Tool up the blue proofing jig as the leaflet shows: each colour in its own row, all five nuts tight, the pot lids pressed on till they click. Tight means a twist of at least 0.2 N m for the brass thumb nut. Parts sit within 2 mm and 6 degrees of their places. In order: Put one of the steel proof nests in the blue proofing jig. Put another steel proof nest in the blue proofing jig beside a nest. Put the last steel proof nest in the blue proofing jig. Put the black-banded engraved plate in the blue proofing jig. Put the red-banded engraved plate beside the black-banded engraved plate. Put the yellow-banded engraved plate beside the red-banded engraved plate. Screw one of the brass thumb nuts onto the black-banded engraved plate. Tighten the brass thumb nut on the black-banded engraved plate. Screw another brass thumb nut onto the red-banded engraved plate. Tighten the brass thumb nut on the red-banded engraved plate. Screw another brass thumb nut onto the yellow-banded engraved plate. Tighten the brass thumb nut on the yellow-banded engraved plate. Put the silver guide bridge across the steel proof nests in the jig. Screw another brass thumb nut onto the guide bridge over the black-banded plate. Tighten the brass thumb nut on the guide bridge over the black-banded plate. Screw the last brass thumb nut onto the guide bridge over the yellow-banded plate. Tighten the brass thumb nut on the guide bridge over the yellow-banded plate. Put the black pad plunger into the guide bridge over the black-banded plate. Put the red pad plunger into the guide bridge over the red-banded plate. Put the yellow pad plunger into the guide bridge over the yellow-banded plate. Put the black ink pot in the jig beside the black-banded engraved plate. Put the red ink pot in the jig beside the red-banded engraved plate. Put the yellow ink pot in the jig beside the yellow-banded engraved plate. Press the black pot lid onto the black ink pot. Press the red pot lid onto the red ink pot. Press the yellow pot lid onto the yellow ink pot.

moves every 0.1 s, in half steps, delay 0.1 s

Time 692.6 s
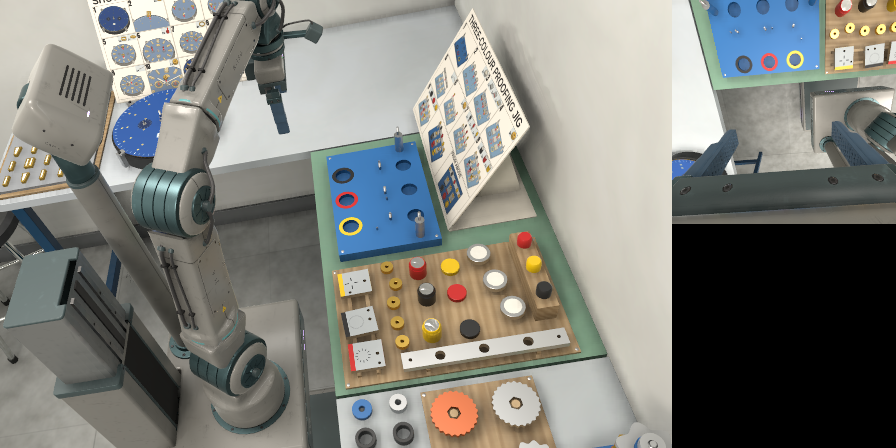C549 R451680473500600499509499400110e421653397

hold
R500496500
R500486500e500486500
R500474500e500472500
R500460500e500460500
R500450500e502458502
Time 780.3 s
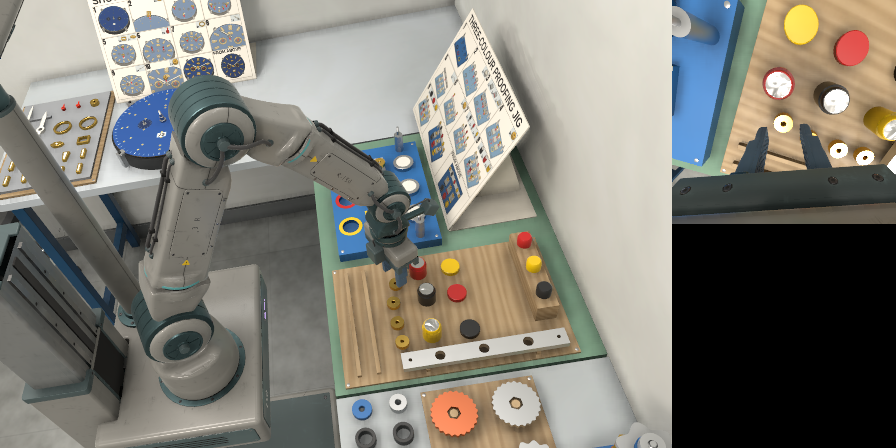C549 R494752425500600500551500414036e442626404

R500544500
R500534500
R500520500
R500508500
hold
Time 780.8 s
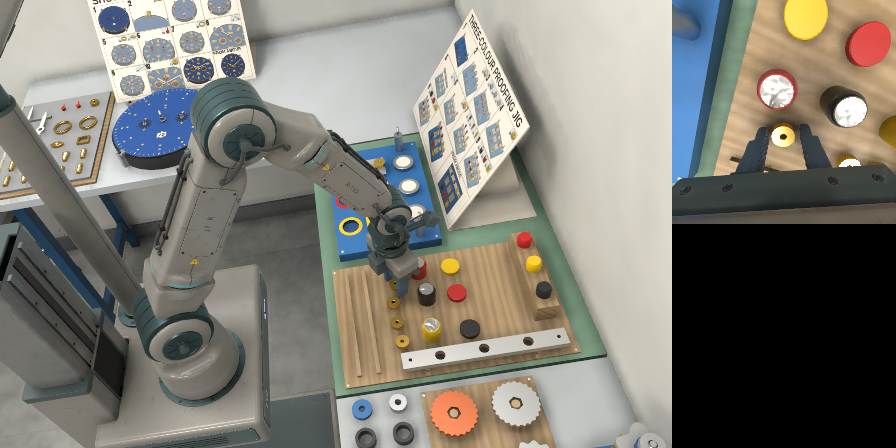C549 R494761425500600500551500414036e448630406

R498498500500500500464
hold
R500500500
hold
hold
hold
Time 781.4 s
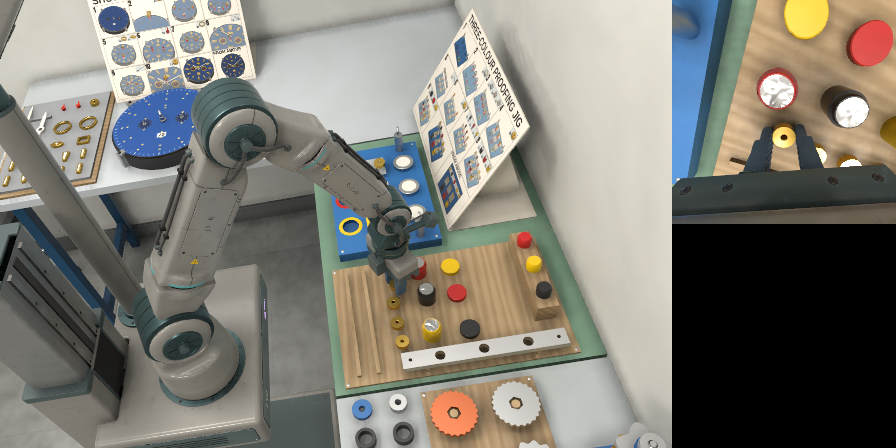C549 R494761425500600500551500414025e448630407

R499466504500494500500
R500436512500482500500
R500428530500454500500
R499444548500426500500
R500466559500410500500
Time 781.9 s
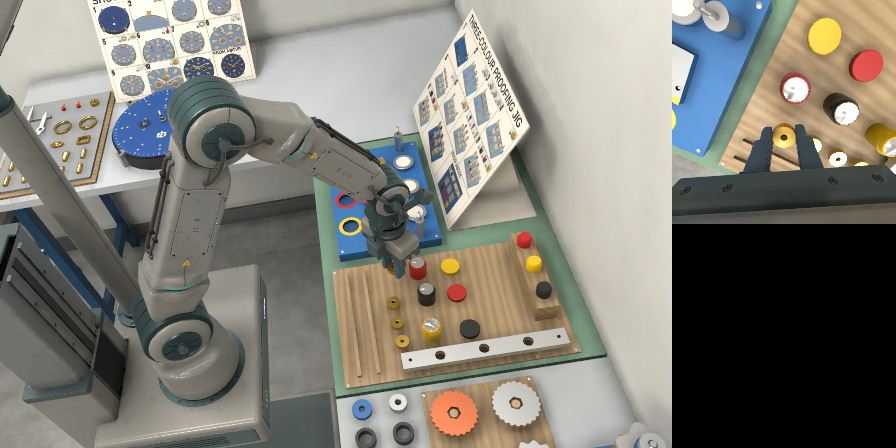C549 R494750429500600500569500428025e442626404

R498480560500406500500
R498492560500406500500
R498494560500406500500
R498496560500406500500e516512514
R500494561500406498500
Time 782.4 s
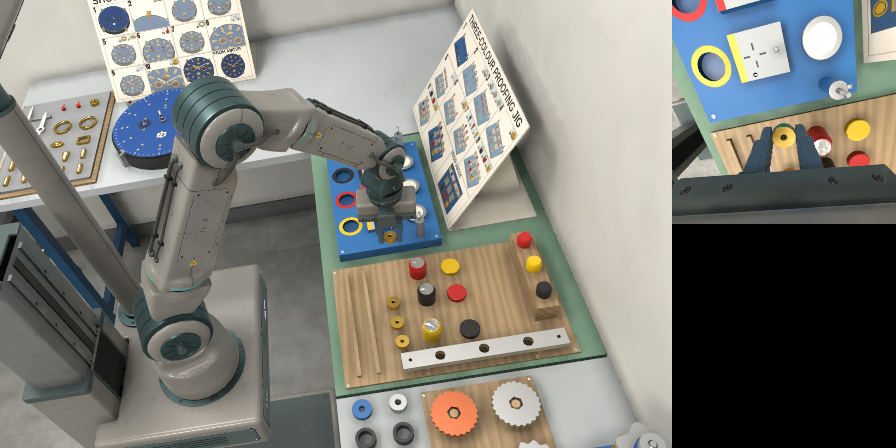C549 R494746445499600500600501504025e444627404

R498496560502406498500
R498494560502406500500
R498494560500406500500
R499496564500406500500
R499500570500406500500
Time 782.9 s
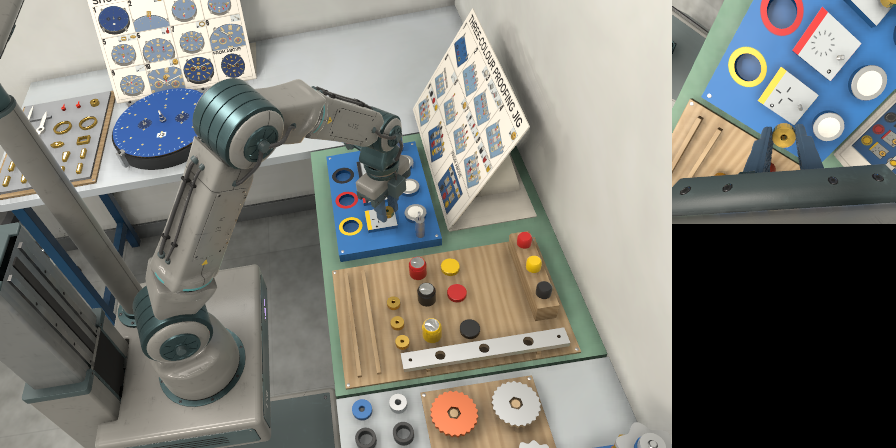C549 R494745461500600500563500578025e449630407

R498504576500408500500
R496512588502420500500
R498518591502438500500
R498520572500464498500
R498516548500484498500
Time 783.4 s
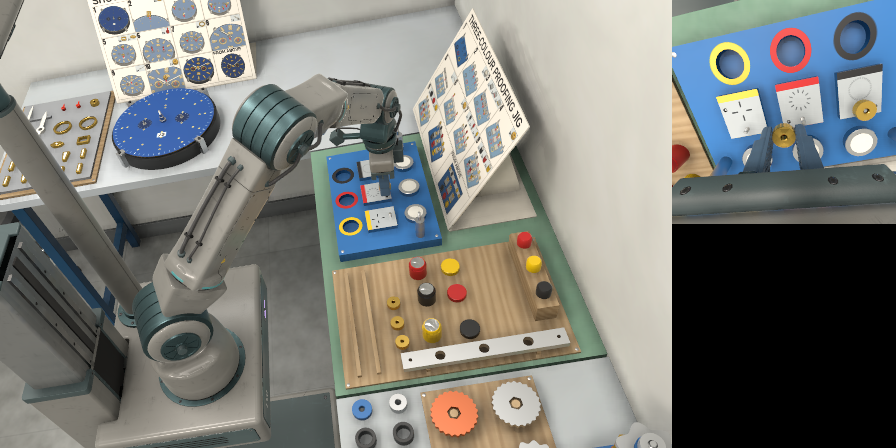C549 R494747482499600500498500600025e459640415

R499508524
hold
R500500500
hold
hold
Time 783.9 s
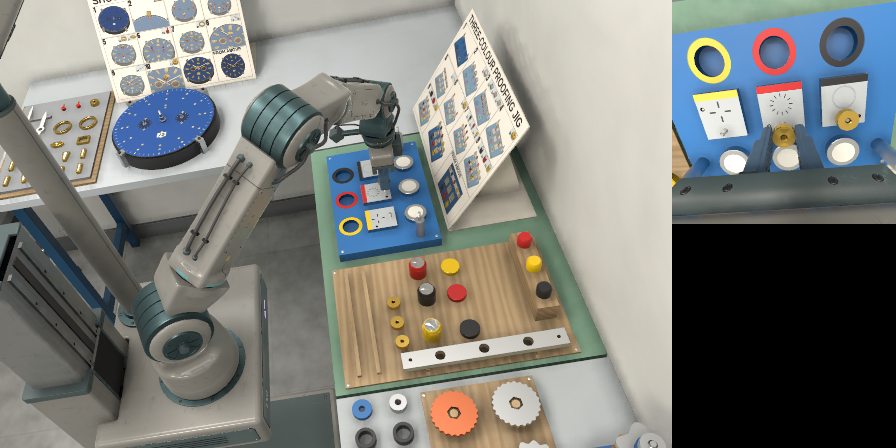C549 R493749486500600500495500600025e461644419

R500506500
R500510500
R500514500
R500512498
R498516498
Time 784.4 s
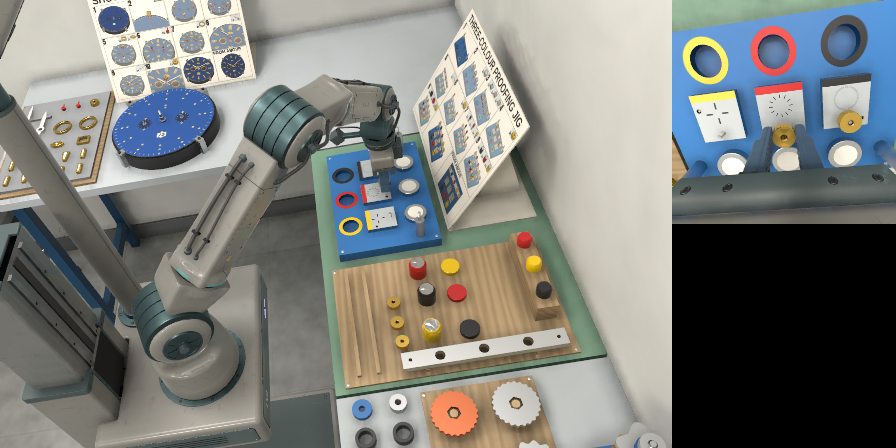C549 R493751486500600500495500600025e461645420

R498518500
R500514500
hold
hold
R500502500500538500500
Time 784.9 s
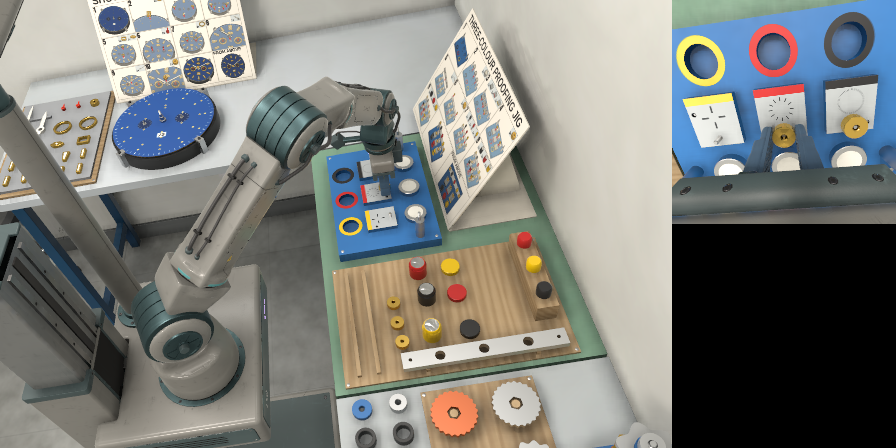C549 R493754486500600500495500600025e462646420

R500502500500578500500
R500502498500606500500
R500502498500618500500
R500502498500624500500e466490530
R500502500500626500500
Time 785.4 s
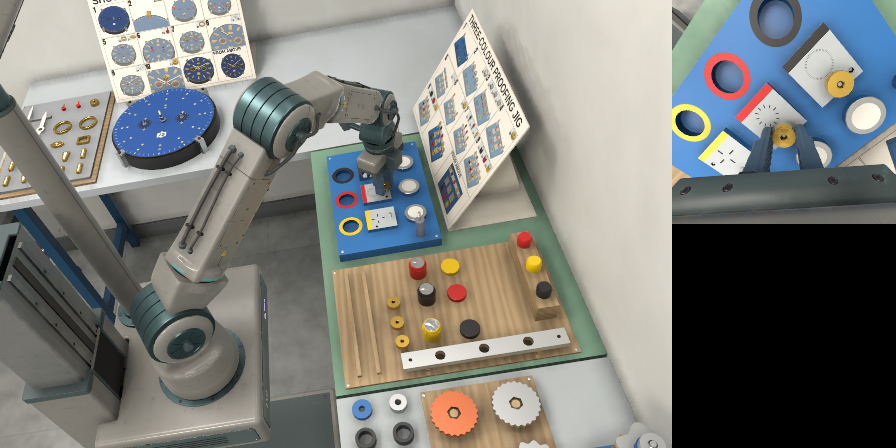C549 R493754486500600500567500574025e457644424

R500502500500626500500
R500502500500624500500
R500502500500624500500
R500502500500624500500
R500502500500626500500
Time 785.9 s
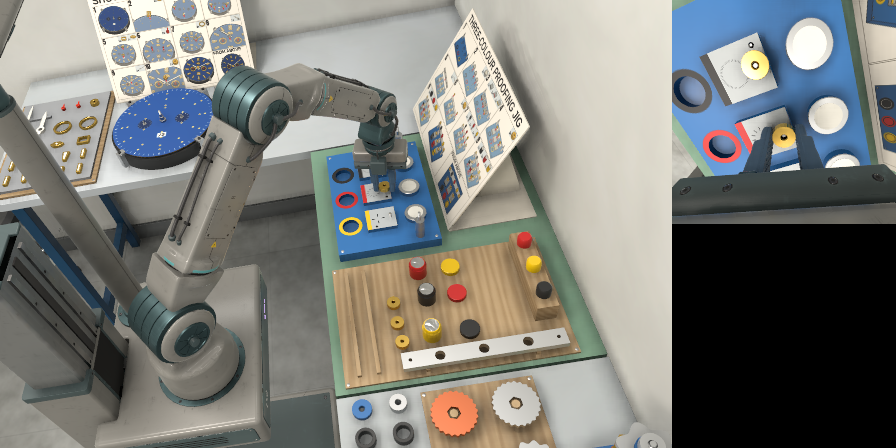C549 R493754486500600499596500472025e449642431

R500502500500626500500
R500502500500626500500e465502532
R500502500500624500500
R500502500500624500500
R500502500500624500500
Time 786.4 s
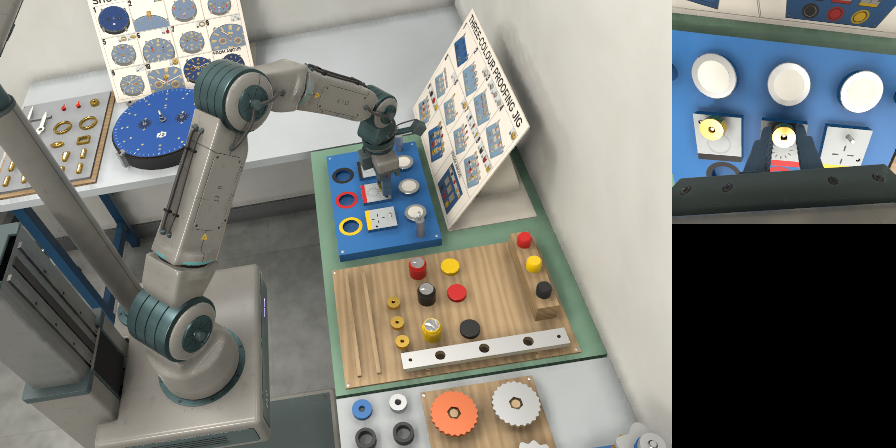C549 R493754486500600499517499401025e441642439

R500502500500624500500
R500502500500624500500
R500502500500626500500
R500502500500624500500
R500502500500614500500e470516530
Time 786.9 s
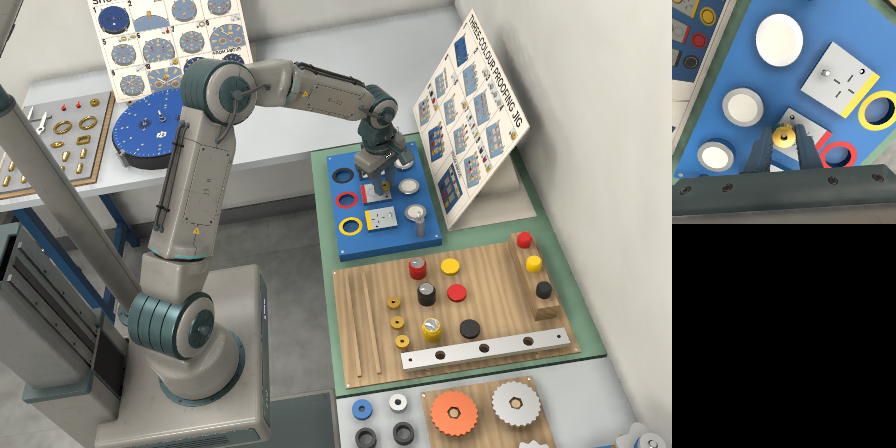C549 R493754486500600499419499442025e433644445

R500502500500596500500
R500502500500558500500
R500502500500516500510
R500502500500466500508
R500500498500424500500
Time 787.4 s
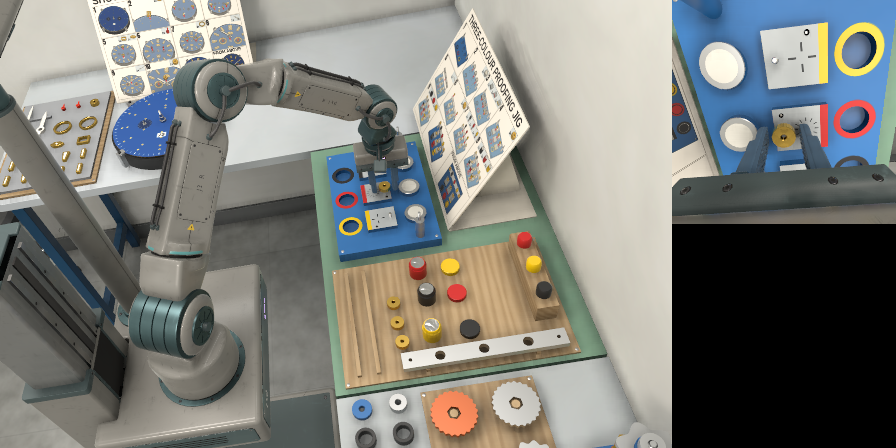C549 R493754486500600499400500491035e429647450

R500498498500396500500
R500498498500382500500
R500500500500376500500
R500500500500376500500
R500498500500376500500
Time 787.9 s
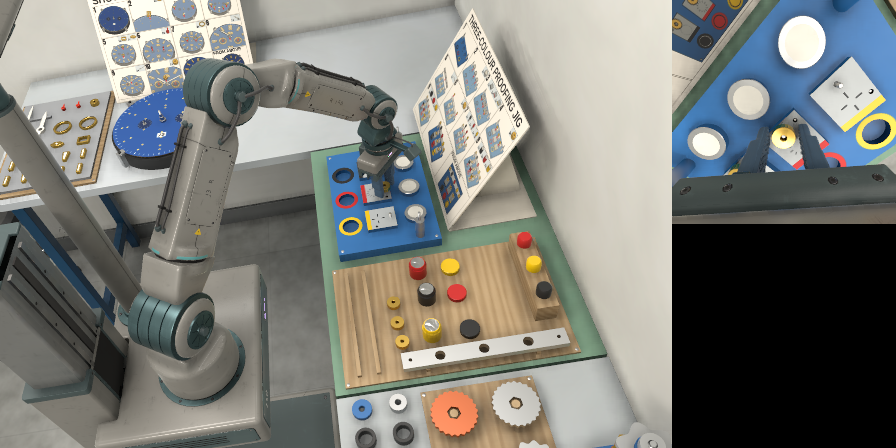C549 R493754486500600499452499412033e435644444

R500498500500376500500
R500500500500376500500
R500500500500376500500e527498477
R500500500500376500500
R500498500500376500500
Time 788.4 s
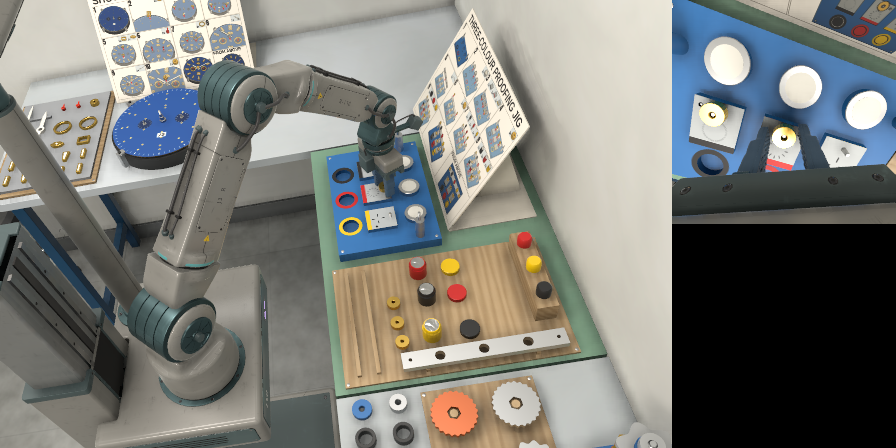C549 R493754486500600499558499418033e443642437

R500498498500376500500
R500500498500376500500
R500500500500376500500
R500500500500376500500
R500500500500376500500
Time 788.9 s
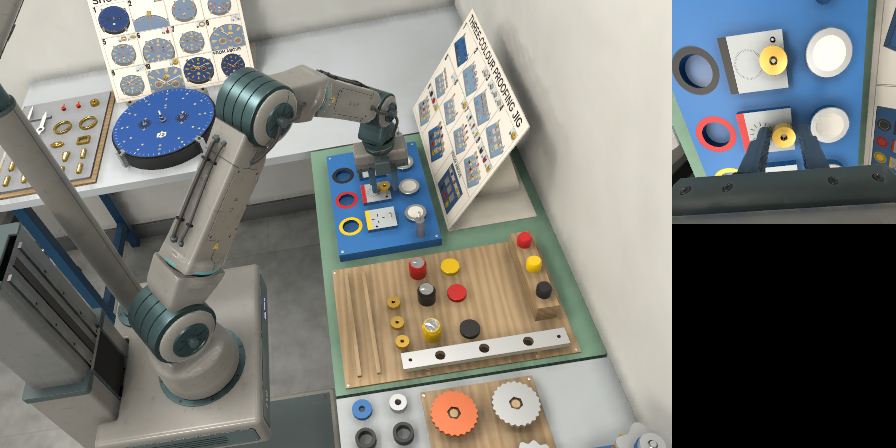C549 R493754486500600500599500516033e451642430

R500500498500376500500
R500500500500376500500e527508477
R500500500500378500500
R500500500500388500500
R500498498500404500500
